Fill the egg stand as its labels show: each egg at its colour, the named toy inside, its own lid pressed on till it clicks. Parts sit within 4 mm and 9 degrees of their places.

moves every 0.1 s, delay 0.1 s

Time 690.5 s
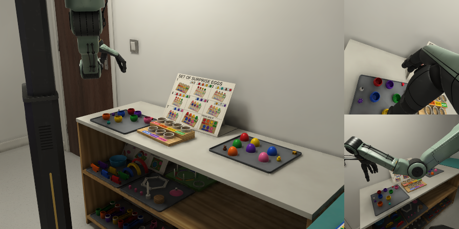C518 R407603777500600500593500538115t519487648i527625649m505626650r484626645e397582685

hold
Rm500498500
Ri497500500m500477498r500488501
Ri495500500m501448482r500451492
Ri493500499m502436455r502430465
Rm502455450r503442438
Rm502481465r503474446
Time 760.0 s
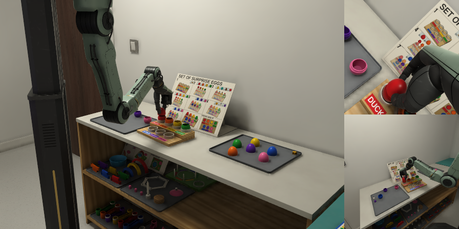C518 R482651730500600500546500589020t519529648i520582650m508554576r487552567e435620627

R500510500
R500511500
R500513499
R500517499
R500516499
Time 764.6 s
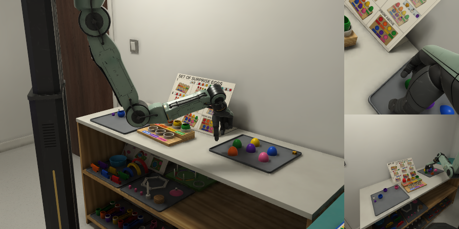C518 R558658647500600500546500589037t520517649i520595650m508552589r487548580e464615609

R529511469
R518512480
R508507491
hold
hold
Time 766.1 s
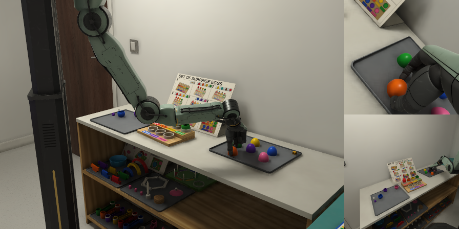C518 R567670638500600500546500589024t520525649i520585650m508552589r487548580e472611606

Rt500499500i500499500
Rt500506499i500493499m500500499r500500499
Rt501513498i502487497m500500496r500500496
R499499501t501518496i502483495
R496491504m500500496r500500496
R492482509t502519496i502483496m500500496r500500497
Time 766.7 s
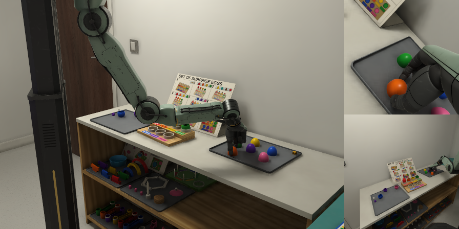C518 R567669638500600500546500589020t519527649i520582649m508552586r487548576e471612607

R481477520m500500496r500500497
R470477531m500500496r500500497
R463481539m500500496r500501497
R459485543
R458487544m500501497r500501497
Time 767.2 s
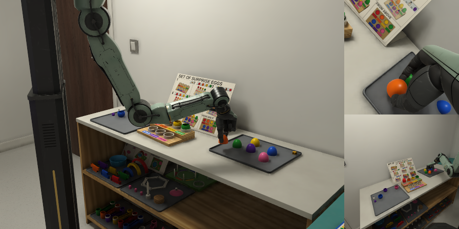C518 R553657653501600500546500589020t519528649i520582650m508552579r487549571e458617611

R458487544
R459487544
R459487544m500501498r500502498
R459487544
R458488544
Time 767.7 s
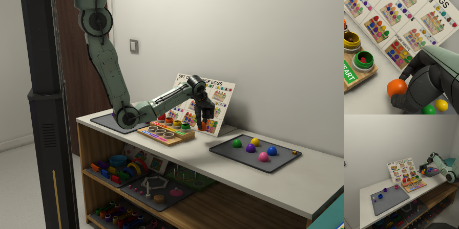C518 R529650678501600499547500588020t519528649i520582650m508554576r487551568e445621616

R459488543
R459488543
R459487544
R459489544
R461496542
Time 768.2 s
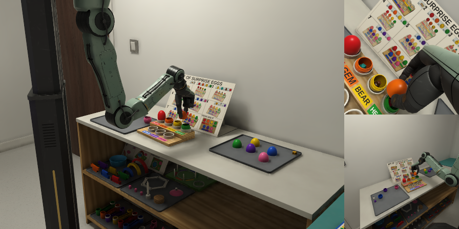C518 R506643703501600499547500588021t519528649i520582650m508554575r487551567e439621621

R464505537
R476514525
R488518513
R496513504
hold
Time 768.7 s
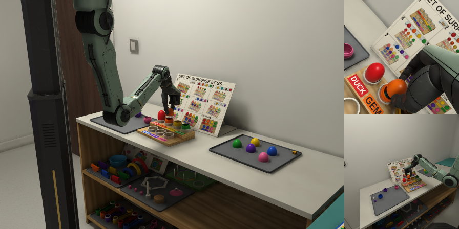C518 R492648717500600499546501589021t519528649i520582650m508554575r487551567e436621623

hold
hold
R500505499
R501510499
R501510499
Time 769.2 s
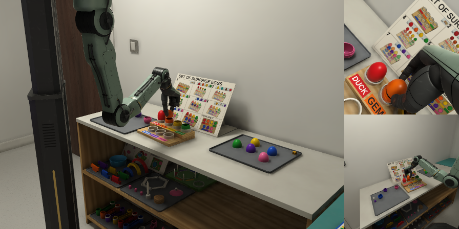C518 R493650717500600500546500589021t519528649i520582650m508554575r487551567e436621622

R500509499
R499511500
R500512500
R500514499
R500517499
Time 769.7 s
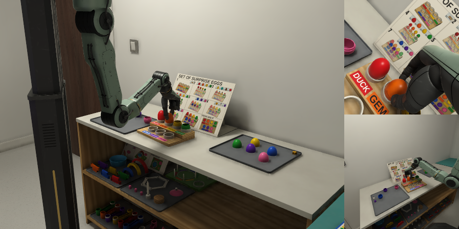C518 R493654717501600501546499589022t519527649i520582650m508554575r487551567e435621621

R499517500
R499516500
R500516499
hold
R499515499
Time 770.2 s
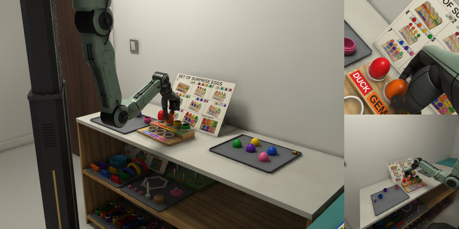C518 R493654717501600501546499589022t519526648i520581650m508554575r487551567e435621621

R499508499
R500501499
R500498499
R499496499
R499496499
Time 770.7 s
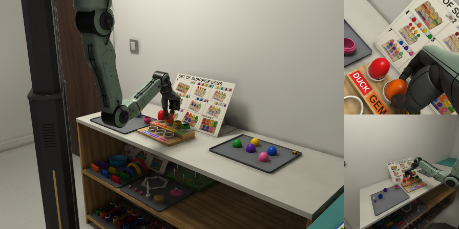C518 R493653717500600500546500589021t519527649i520582650m508554575r487551567e435621621

hold
hold
hold
R500502501t501509498i501491498
R500504500t500499500i500499500
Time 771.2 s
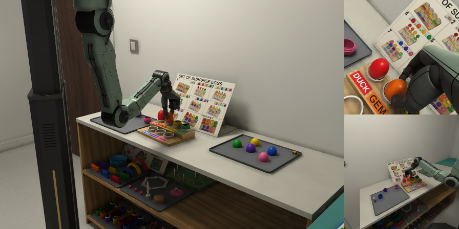C518 R493653717500600500546500589021t519527649i520582650m508554575r487551567e435621621

Ri500501500
hold
Rt501500500i500501500
Rt500499500i500501500
Rt500495500i499505500m500500501r500500501
R500500500t501492500i500510500m500499506r500498506
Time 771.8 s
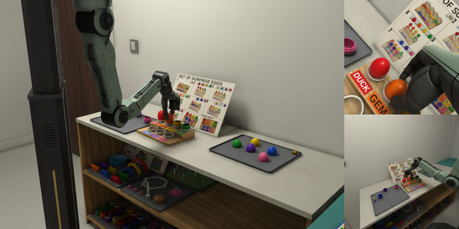C518 R493653717500600500546500589026t519525649i520585650m508554575r487551567e435621621

R500497500t501491500i500510500m500499507r500497508
R500491500t500495500m500500507r500497508
R500483500m500500507r500499506
R502478499m500500506r500500504
R513482491t500501500m500499505
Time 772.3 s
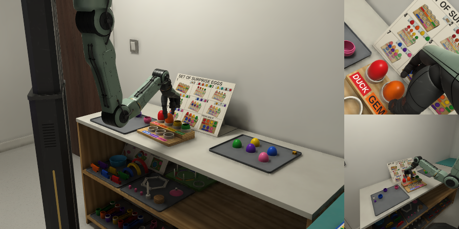C518 R493648717500600500546500589039t519516649i520596650m508553586r487548578e436621623

R525491482500501500500
R537500472500502501500m500500501r500500501
R545506466500502500500
R549508464500502500500
R549509464500503500500
